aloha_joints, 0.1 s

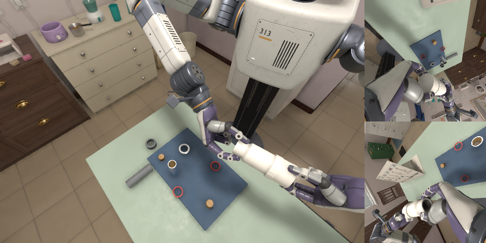R joints 126 32 -133 118 165 -3 91, 493 52 1121, 0 100 -1, 44 -1 -90, 31, tips 8 22 124, 25 66 125, 7 71 126, -10 43 56, -22 42 51. L joints 49 59 -33 106 117 -82 130, 490 170 1121, 0 -100 0, 1 0 100, 47, tips 18 -15 124, 23 -78 125, 6 -77 125, -10 -43 56, -22 -42 51. Torso joints 709. Base. Camera 720 55 1529, -44 -35 -83, -57 82 -4
[0.854, 1.024, -0.570, 1.845, 2.050, -1.428, 2.270, 0.49, 0.018, -0.015, 0.124, 0.023, -0.078, 0.125, 0.006, -0.077, 0.125, -0.010, -0.043, 0.056, -0.022, -0.042, 0.051, 2.205, 0.558, -2.329, 2.064, 2.877, -0.051, 1.596, 0.32, 0.008, 0.022, 0.124, 0.025, 0.066, 0.125, 0.007, 0.071, 0.126, -0.010, 0.043, 0.056, -0.022, 0.042, 0.051, 0.709, 0.000, 0.000, 0.000]

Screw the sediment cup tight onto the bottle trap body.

[0.848, 1.028, -0.566, 1.850, 2.048, -1.420, 2.261, 0.34, 0.015, -0.055, 0.111, 0.022, -0.057, 0.121, 0.006, -0.057, 0.119, -0.010, -0.043, 0.056, -0.021, -0.041, 0.051, 2.204, 0.556, -2.320, 2.044, 2.883, -0.111, 1.646, 0.17, 0.025, 0.061, 0.108, 0.021, 0.048, 0.119, 0.006, 0.050, 0.117, -0.010, 0.042, 0.056, -0.021, 0.042, 0.051, 0.709, 0.000, 0.000, 0.000]
